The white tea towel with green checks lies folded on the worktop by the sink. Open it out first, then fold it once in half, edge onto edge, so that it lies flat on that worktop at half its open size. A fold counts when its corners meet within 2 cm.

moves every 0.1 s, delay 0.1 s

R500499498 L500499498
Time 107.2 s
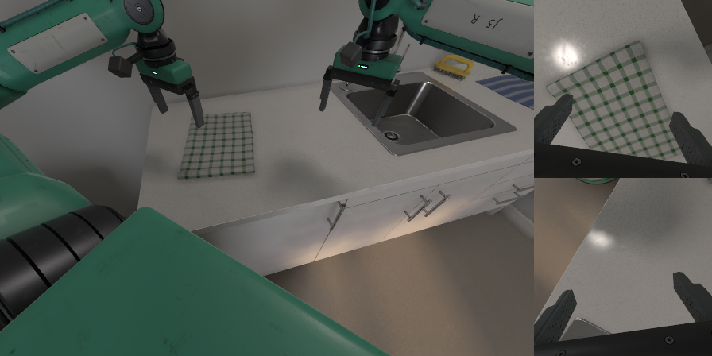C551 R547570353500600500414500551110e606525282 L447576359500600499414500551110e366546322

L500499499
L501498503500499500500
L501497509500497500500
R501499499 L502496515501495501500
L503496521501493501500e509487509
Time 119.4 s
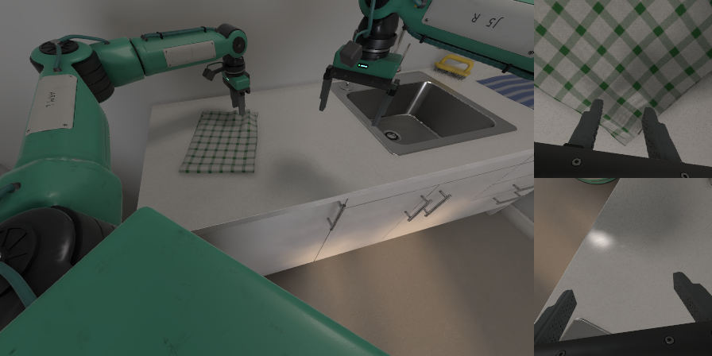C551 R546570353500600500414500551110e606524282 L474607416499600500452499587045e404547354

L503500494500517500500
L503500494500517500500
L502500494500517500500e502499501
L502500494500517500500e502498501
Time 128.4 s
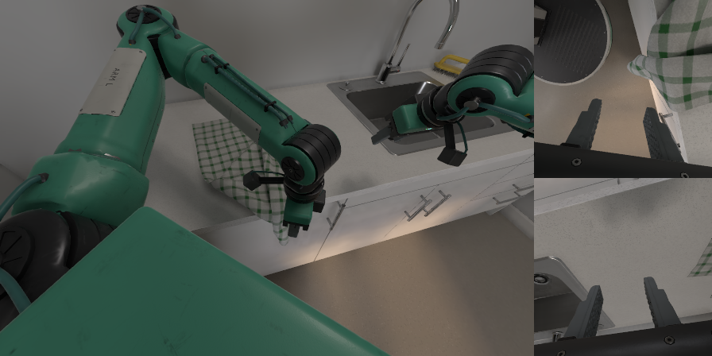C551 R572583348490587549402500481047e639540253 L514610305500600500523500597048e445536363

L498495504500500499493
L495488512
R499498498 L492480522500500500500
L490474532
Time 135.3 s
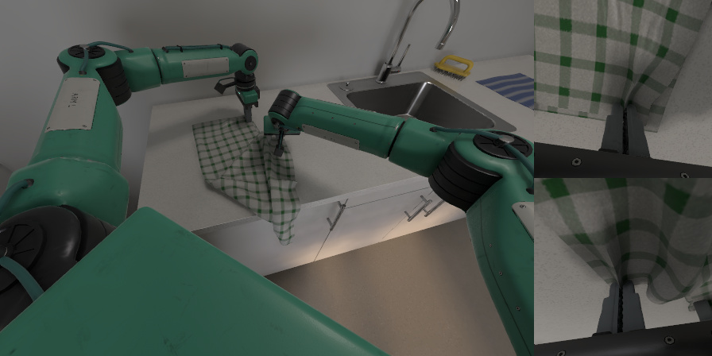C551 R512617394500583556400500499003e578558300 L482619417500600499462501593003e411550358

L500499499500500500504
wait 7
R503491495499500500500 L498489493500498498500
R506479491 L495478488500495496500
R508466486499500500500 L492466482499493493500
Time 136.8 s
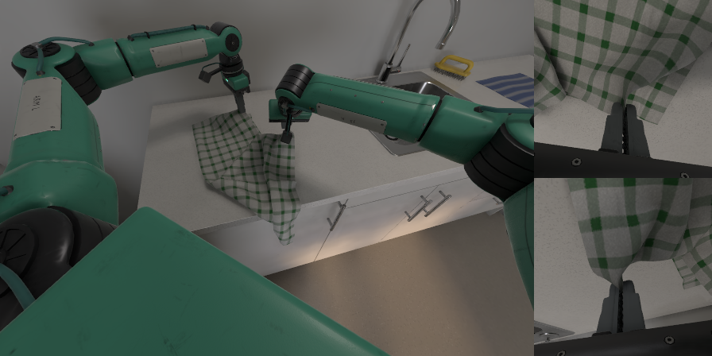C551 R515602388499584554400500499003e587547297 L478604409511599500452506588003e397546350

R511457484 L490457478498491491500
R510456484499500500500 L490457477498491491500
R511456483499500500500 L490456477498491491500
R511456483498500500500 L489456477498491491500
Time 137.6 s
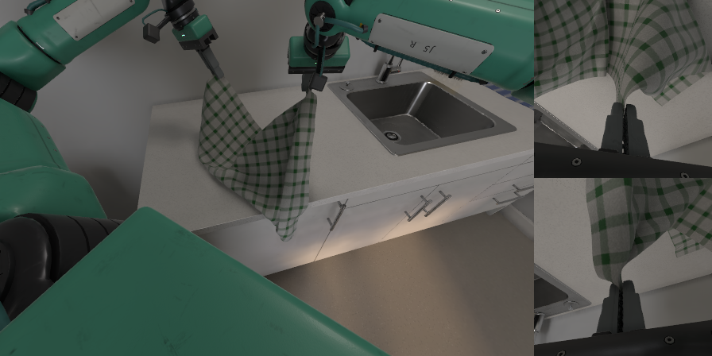C551 R525561374500586551400500499003e597526288 L467563389540592503433527569003e376545334

R514460478498501500500 L486460473498491490500
R515463477 L485462471498491491500
R516465476499500500500 L484464469498491491500
R517468475499500500500 L483467467499491491500
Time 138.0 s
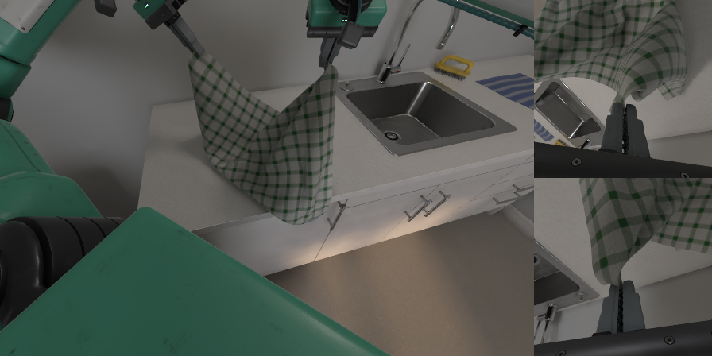C551 R531544365500587549400500500003e602518281 L461546378552585507429539558003e369548327

R516471475498500500500 L481469466499491491500
R516473475498500500500 L480471464498491491500
R517475474 L479473463498491491500
R518477473499500499500 L479476463498491491500
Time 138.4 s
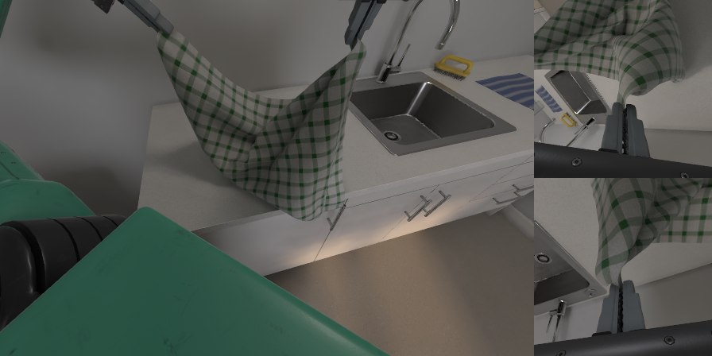C551 R538531354500588547400500499003e608512274 L452532363562577514427550547003e363553318

R519478472498500499500 L479477462498491491500
R518478471498500500500 L478478461499492491500
R519479471 L478478461499492491500e495517488
R519479471498501500500 L478478462498491491500e497513492
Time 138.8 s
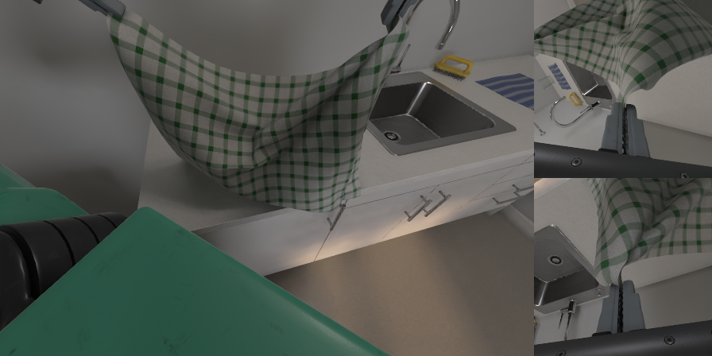C551 R545522344500589545400500499003e615508266 L444523349569570521429560537003e358560310

R519479471 L478478462498491491500e498511494
R519480471498500500500 L477478462499492491500e499508496
R519480471e511490477 L478478463499492492500
R516483476499500500500e508485475 L482482469498493493500
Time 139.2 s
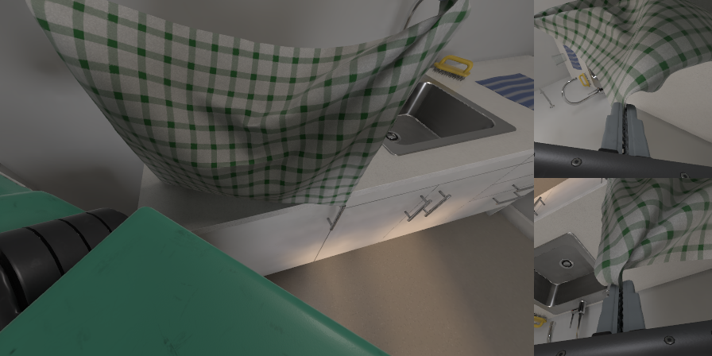C551 R554512330500590543400500500003e621505258 L432513331575558531434571525003e357566307

R511487482e505489482 L487486476499495495500
R506493490e502496492 L493492487
hold
hold
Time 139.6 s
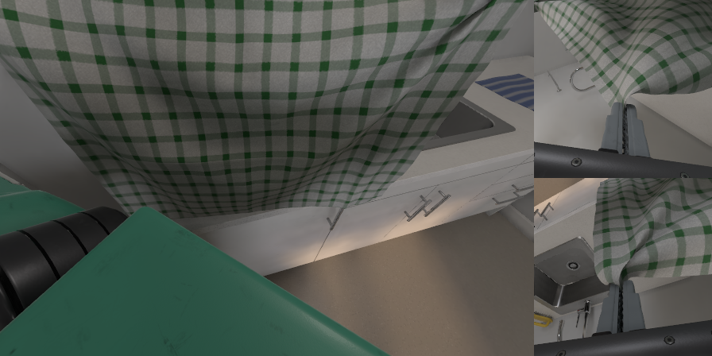C551 R559506323500591542400500500003e624501250 L426507322576553536438576519003e357566308

hold
L501499497
R501499497500500500500
hold
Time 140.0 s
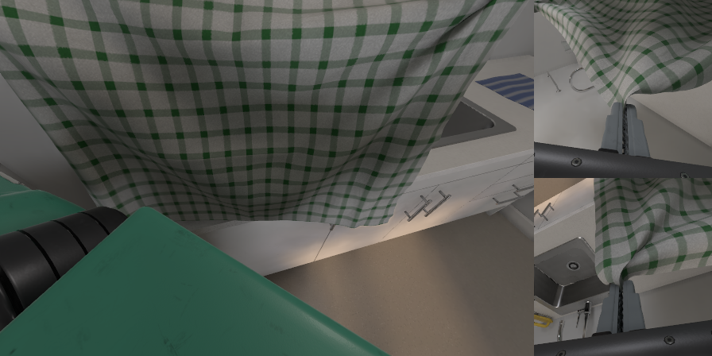C551 R559507322500591542400500500003e624501249 L426507321576554536438576519003e357565308

hold
hold
hold
R500499498
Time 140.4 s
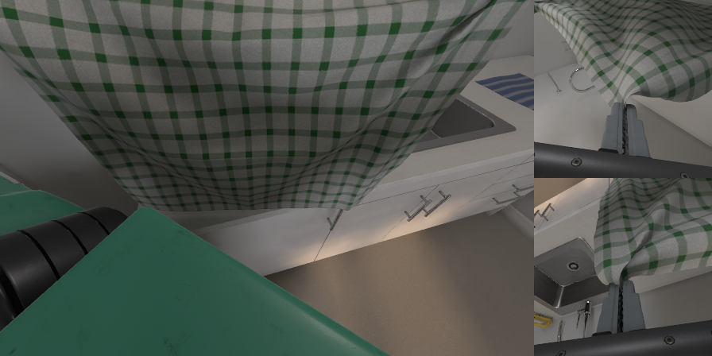C551 R559507323500591542400500500003e624501249 L426507321576554536438576519003e357565308

hold
hold
hold
hold
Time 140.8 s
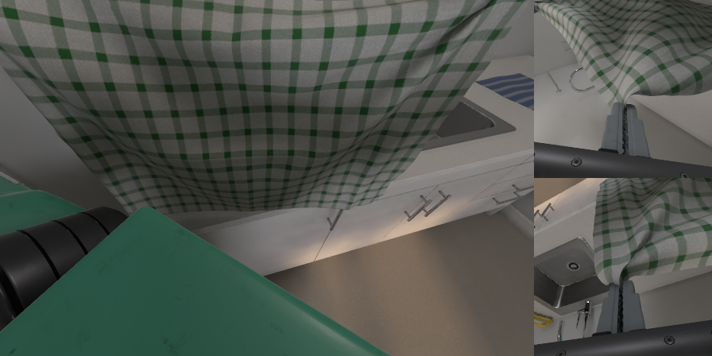C551 R559507323500591542400500500003e624501249 L426507321576554536438576519003e357565308

hold
hold
hold
hold
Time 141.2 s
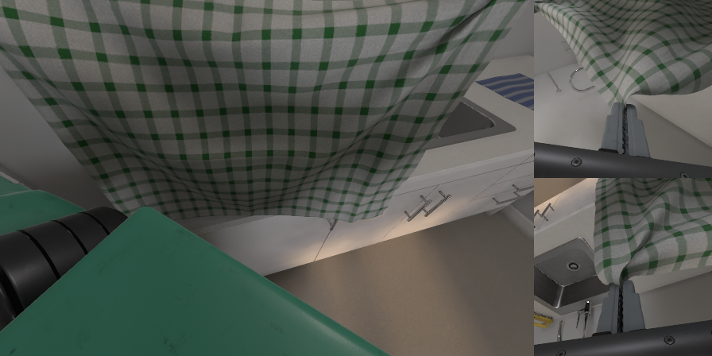C551 R559507323500591542400500500003e624501249 L426507321576554536438576519003e357565308

hold
hold
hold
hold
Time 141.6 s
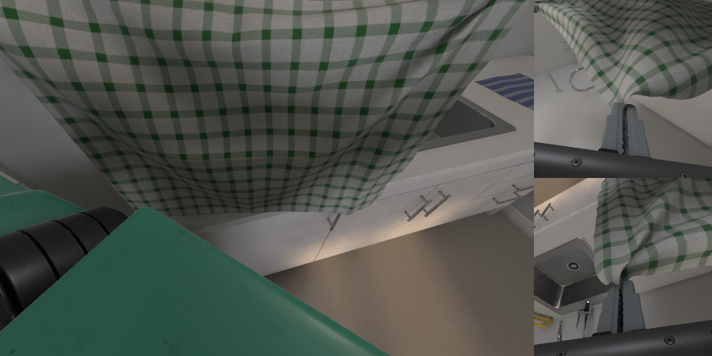C551 R559507323500591542400500500003e624501249 L426507321576554536438576519003e357565308

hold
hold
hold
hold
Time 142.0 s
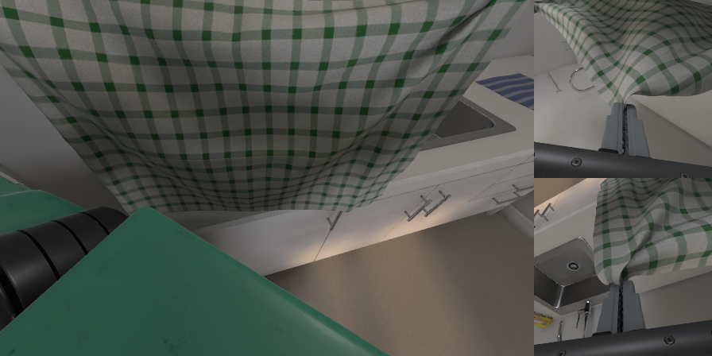C551 R559507323500591542400500500003e624501249 L426507321576554536438576519003e357565308

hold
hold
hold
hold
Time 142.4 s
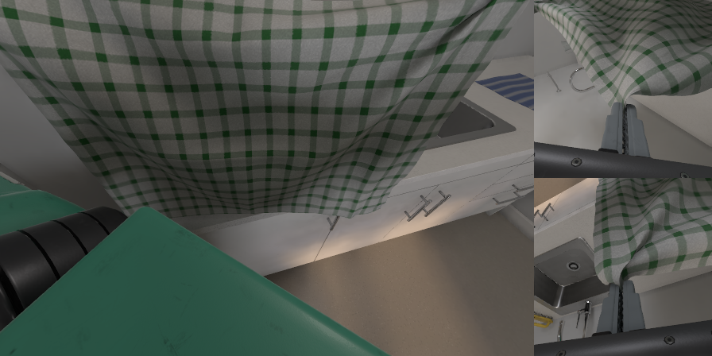C551 R559507323500591542400500500003e624501249 L426507321576554536438576519003e357565308

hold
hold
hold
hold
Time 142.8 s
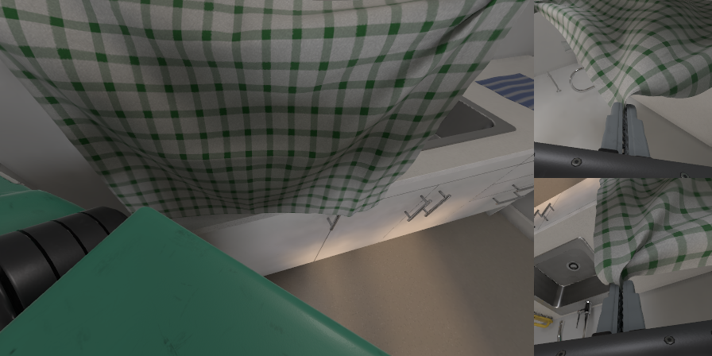C551 R559507323500591542400500500003e624501249 L426507321576554536438576519003e357565308

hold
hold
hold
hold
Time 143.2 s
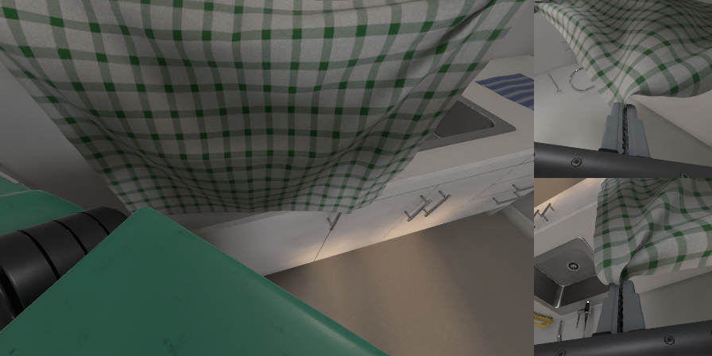C551 R559507323500591542400500500003e624501249 L426507321576554536438576519003e357565308

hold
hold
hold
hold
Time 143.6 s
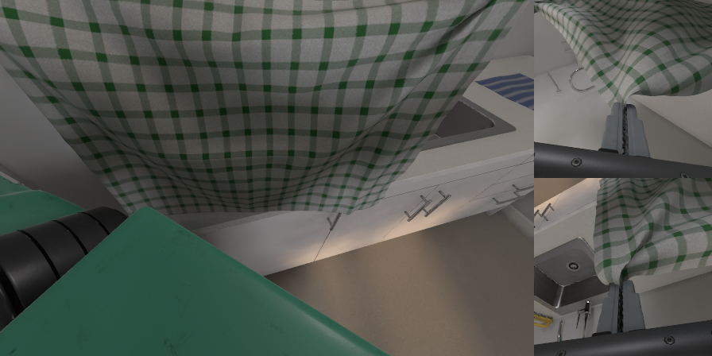C551 R559507323500591542400500500003e624501249 L426507321576554536438576519003e357565308

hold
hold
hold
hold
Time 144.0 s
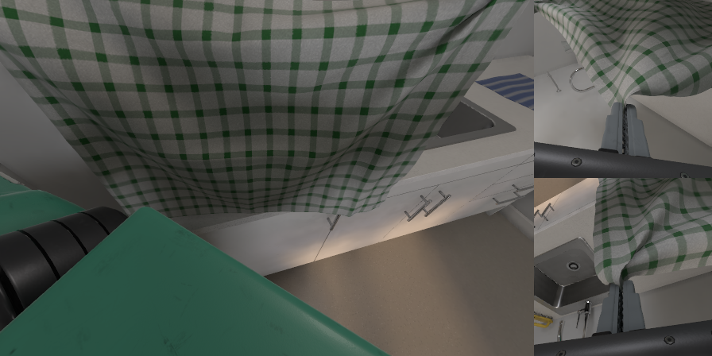C551 R559507323500591542400500500003e624501249 L426507321576554536438576519003e357565308

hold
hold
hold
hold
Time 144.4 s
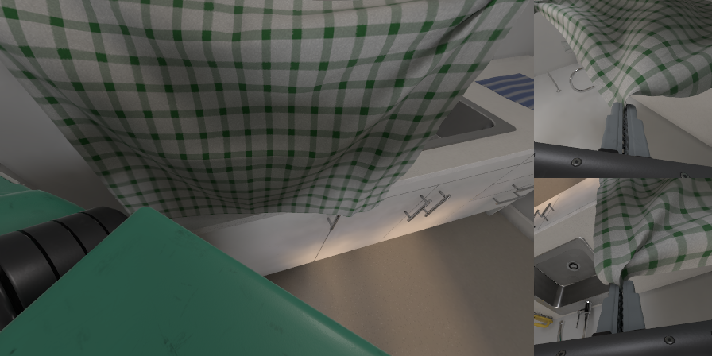C551 R559507323500591542400500500003e624501249 L426507321576554536438576519003e357565308

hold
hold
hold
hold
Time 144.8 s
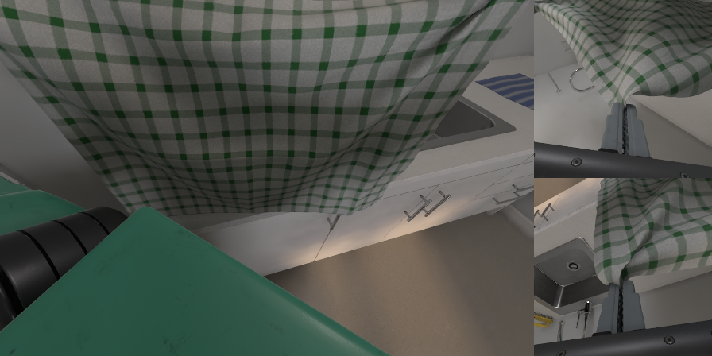C551 R559507323500591542400500500003e624501249 L426507321576554536438576519003e357565308

R501505507 L499504508500500499500
R501511518 L498510519
R500518529 L497517530
R500522535 L496521537500499500500
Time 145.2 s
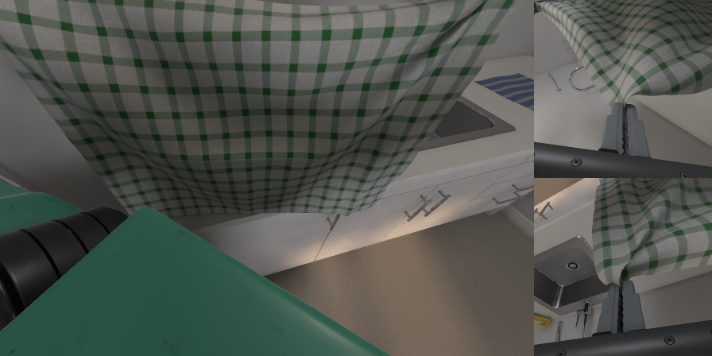C551 R559509327500591542400500500003e623502252 L425509326577553536439577519003e356569306

R501524537 L496523539e498519488
R502524535502500500500 L497524538500499500500
R501526534504500500500 L498527536500499503500
R501528533505500500500 L499530534499498507500
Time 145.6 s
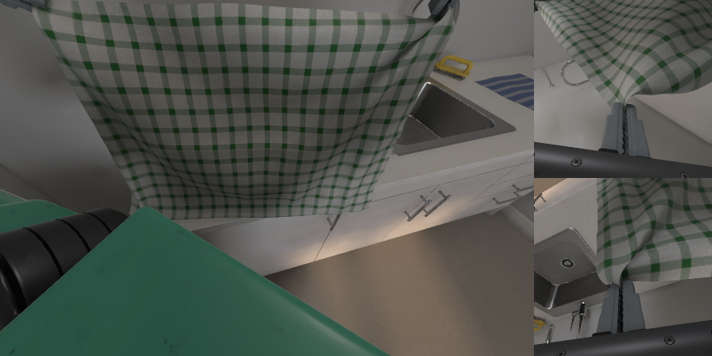C551 R560520343500591542400500500003e620508260 L424520343577553536439577518003e355576300

R500530533506500500500 L499532533499498509500
R500530532507500500500 L500533532499498510500
R500530531507500500500 L500534532499497510500e500498501
R500530531507500500500e497517513 L501534532499497510500
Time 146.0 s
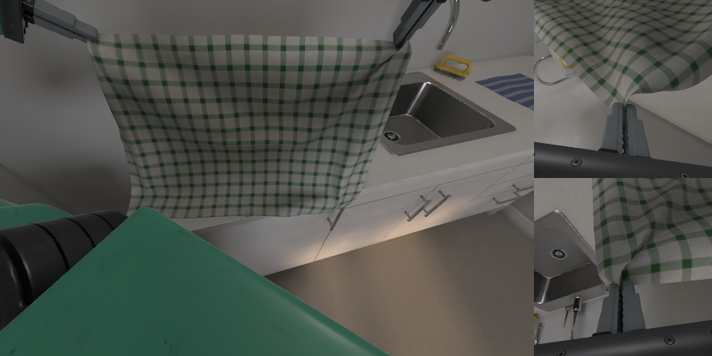C551 R560534359500587549400500500003e620516267 L424535359569563536429569515003e354576297

R501531532506500500500e496517513 L500533532499498510500
R501530531506500500500 L500533532499498509500
R500531531507500500500 L501533532500498509500
R500531531507500500500 L500533532500498510500
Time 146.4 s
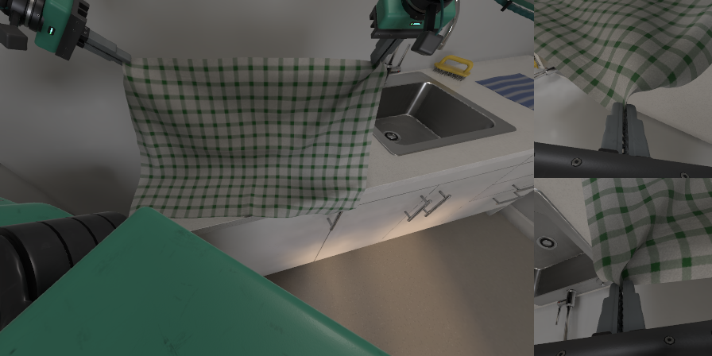C551 R560548374500582557400500500003e618524273 L424550374558572537420559512003e354574298

R501530532506500500500 L500532531499498510500
R500530532506500500500 L500532531499498509500
R500530531507500500500 L500533532500498509500
R500530531507500500500 L500533532500498509500
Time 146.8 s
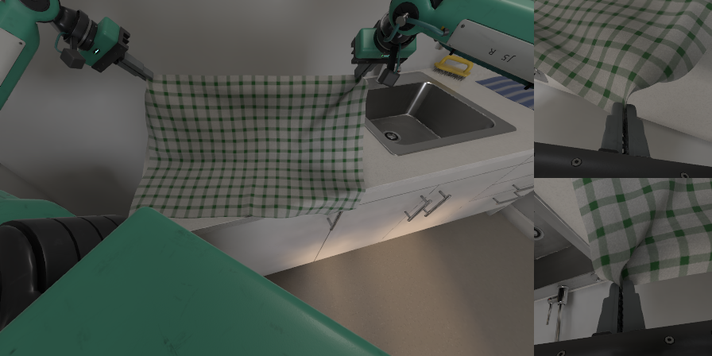C551 R560562389500577564400501500003e615533279 L424566388546581537412547509003e354569301

R501529532507500501500 L501532532499498510500
R500530532506500501500 L501531532499498510500
R500530531506500500500 L501531532499498509500
R500529531507501500500 L500532532500498509500
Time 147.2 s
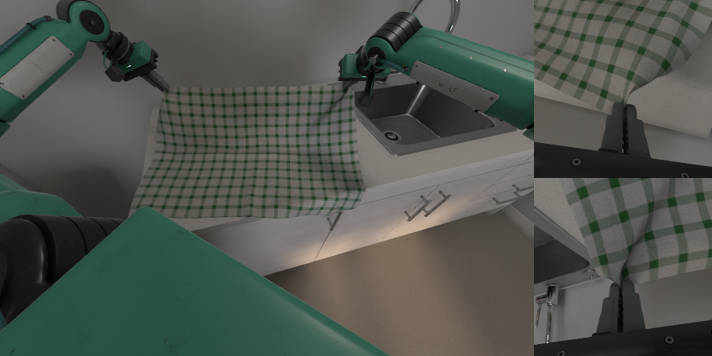C551 R560576404500571571400500500003e609543285 L424581403533587536406533506003e357562309

R501529531507501500500 L500532532500498509500
R500530532507500500500 L500531532499498509500
R501530532507500500500 L500531532499498510500
R501529532506500500500 L500531532500498510500e523487530
